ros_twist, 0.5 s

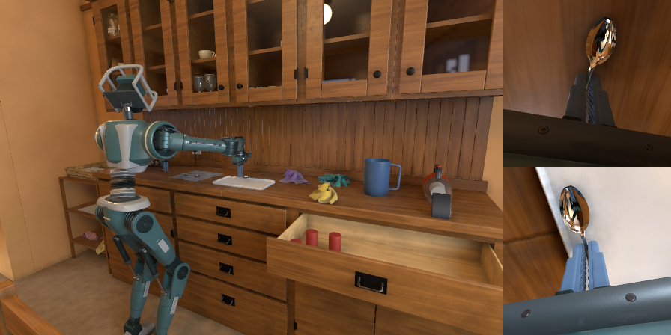R 558 -278 220, 0 0 -100, -100 -8 0, 5. L 457 312 214, 1 0 -100, 99 -10 1, 5. Base. Camera -770 -1289 599, 80 56 -20, 57 -82 -3

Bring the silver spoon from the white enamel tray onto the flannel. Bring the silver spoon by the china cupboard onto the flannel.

right_twist: {linear: {x: -0.006, y: 0.020, z: 0.037}, angular: {x: 0.00, y: 0.00, z: 0.00}}
right_gripper: {position: 0.005}
left_twist: {linear: {x: 0.003, y: -0.047, z: 0.031}, angular: {x: 0.00, y: 0.00, z: 0.00}}
left_gripper: {position: 0.005}
cmd_vel: {linear: {x: 0.000, y: 0.000}, angular: {z: 0.000}}
